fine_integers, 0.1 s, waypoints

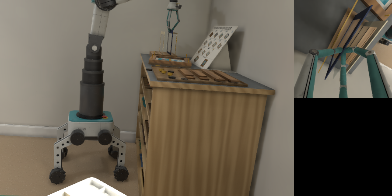R 574 200 1009, 0 1 -100, -98 17 0, 0, tips 0 -7 199, 5 4 199, -4 4 199. Base. Camera -105 -1951 1016, 24 94 -23, 97 -22 8
57440,20032,100865,-20158,24000,83,0,0,-657,19920,468,415,19875,-440,410,19913,0,0,0

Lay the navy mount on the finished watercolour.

57287,19337,104030,-20216,24112,37,956,0,821,19320,-833,-785,19175,960,-891,19212,2,57,2
